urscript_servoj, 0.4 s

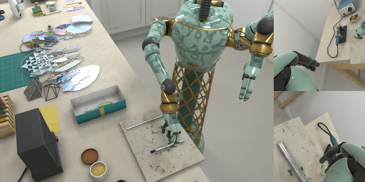R joints 101 0 59 49 -82 -38 5, 568 -2 63, 21 -22 -95, 72 70 0, 38, tips 13 5 100, 12 75 102, 5 36 62. L joints 171 34 26 103 -56 -54 37, 416 205 266, 0 0 -100, -100 0 0, 81, tips 13 10 103, 18 -89 104, 3 -89 105. Torso joints 714. Camera 1049 79 791, -66 -27 -70, -36 93 -3
servoj([1.7576, -0.0011, 1.0256, 0.8614, -1.4348, -0.6565, 0.0857]) # right
rq_move(134) # right
set_thumb([0.013, 0.005, 0.100]) # right
set_index([0.012, 0.075, 0.102]) # right
set_middle([0.005, 0.036, 0.062]) # right
servoj([2.9876, 0.5931, 0.4572, 1.7930, -0.9717, -0.9405, 0.6377]) # left
rq_move(0) # left
set_thumb([0.013, 0.010, 0.103]) # left
set_index([0.018, -0.089, 0.104]) # left
set_middle([0.003, -0.089, 0.105]) # left
set_torso([0.714])

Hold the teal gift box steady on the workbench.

servoj([1.9163, 0.3427, 0.9855, 1.2495, -1.4151, -0.6107, 0.0542]) # right
rq_move(139) # right
set_thumb([0.013, 0.004, 0.097]) # right
set_index([0.013, 0.075, 0.099]) # right
set_middle([0.005, 0.037, 0.062]) # right
servoj([2.9867, 0.5918, 0.4590, 1.7907, -0.9700, -0.9421, 0.6364]) # left
